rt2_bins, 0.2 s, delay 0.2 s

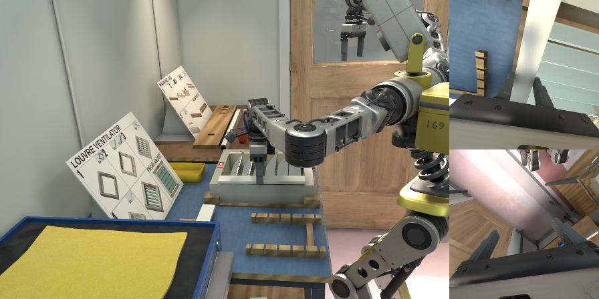R 381 -269 346, 0 0 -100, 0 100 0, 110. L 308 381 86, -1 0 -100, 59 -81 -1, 38. Base. Camera -426 1225 609, 67 -65 -36, -71 -70 -6

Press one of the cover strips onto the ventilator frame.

0 128 128 128 128 128 128 0 128 128 128 128 128 128 189 128 128 128
